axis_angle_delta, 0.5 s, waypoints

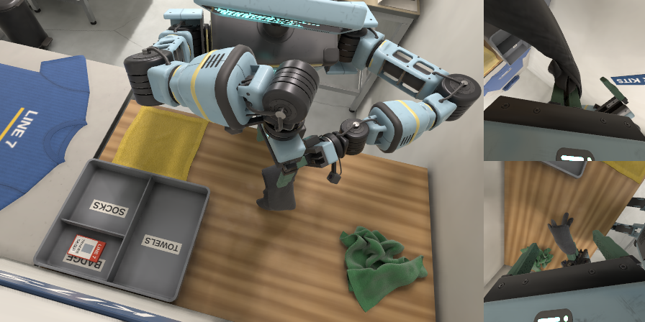R 518 -54 1153, 0 0 -100, -97 -26 0, 105. L 509 -20 1072, 38 -92 -4, 50 17 85, 5. Base. Camera 802 -164 1698, -46 8 -89, 7 100 5

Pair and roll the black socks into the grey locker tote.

right position: 0.0 0.0 0.0; rotation: 0.65 -0.70 -0.30 0.1
left position: 0.0 0.0 0.2; rotation: 0.35 -0.94 -0.03 66.3; gripper: 0.0
